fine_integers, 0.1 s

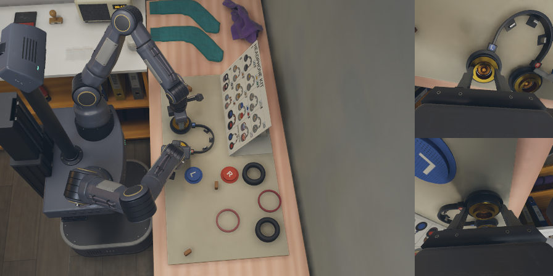R 401 -8 44, 7 50 -86, -99 14 -1, 76. L 416 119 57, 0 0 -100, 14 -99 0, 48. Base. Camera 441 -787 1706, 4 44 -90, 100 -8 1
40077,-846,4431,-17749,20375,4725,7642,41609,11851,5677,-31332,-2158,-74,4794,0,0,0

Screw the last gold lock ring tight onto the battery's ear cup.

40119,-844,4387,-17727,20403,4724,6801,41598,11861,5527,-31332,-2208,-56,5989,9,0,4
